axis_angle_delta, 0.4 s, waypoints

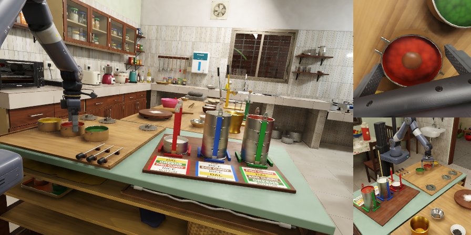R 531 -21 48, 0 0 -100, -80 -60 0, 110. Base. Camera -318 -499 316, 98 3 -22, 5 -99 9

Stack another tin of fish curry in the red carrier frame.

position: 0.0 -0.1 -0.4; rotation: -0.15 -0.99 0.09 0.1; gripper: 8.4
